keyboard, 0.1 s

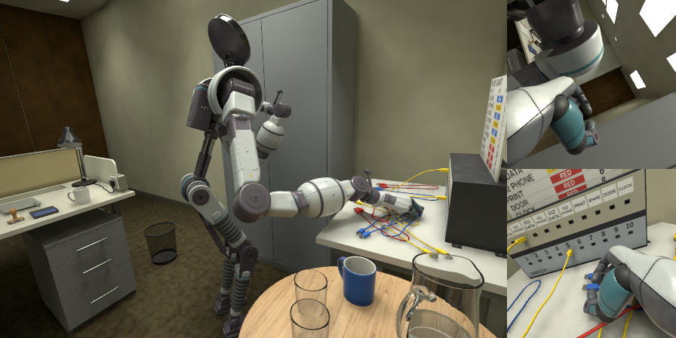R 609 464 960, 65 63 42, 58 -7 -81, 6, tips 24 39 133, 27 77 135, 8 54 93. L -5 -25 1621, -23 -18 96, 97 -1 24, 7, tips 24 -39 133, 26 -78 136, 9 -54 93. Base. Camera 1251, -2 24 97, 100 7 0

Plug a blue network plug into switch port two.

R> x6 index 0 -1 0 L> x1
